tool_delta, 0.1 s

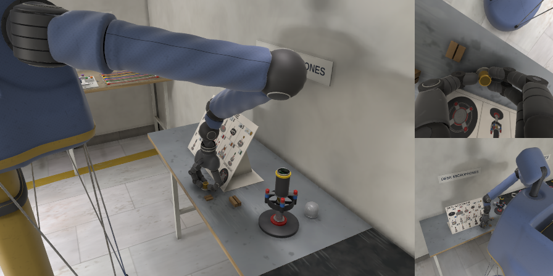R -26 787 1114, -8 100 6, -76 -9 64, 17, tips 0 -22 159, 15 18 160, -15 18 160. Base. Camera 797, -1 45 89, 100 3 0

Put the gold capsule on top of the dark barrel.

R500500500500500500493t500503500i500496500m500496500 B500500500
